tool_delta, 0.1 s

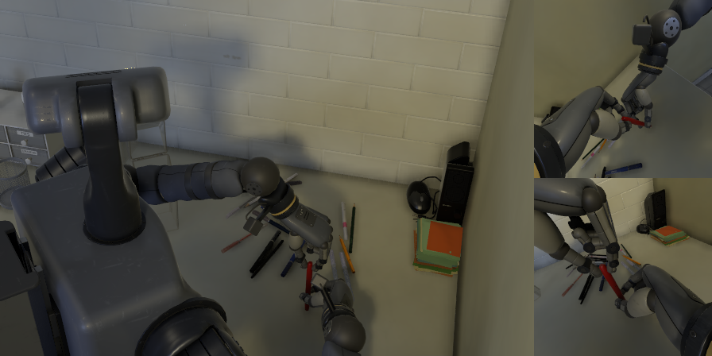R 101 1140 1059, -60 58 56, 68 0 73, 0, tips 15 38 124, 16 58 125, 6 45 63, -10 43 55, -22 42 51. L 100 1057 1062, 2 100 8, -95 0 30, 0, tips 16 -37 124, 16 -59 125, 6 -44 67, -9 -40 59, -21 -40 53. Camera 1190, 1 62 78, 100 -1 0

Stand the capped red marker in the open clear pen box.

R499500500500500500500t500503499i500497499m500500501r500500500l500500500 L500500499t501488496i502512496m500500498r500499499l500499499
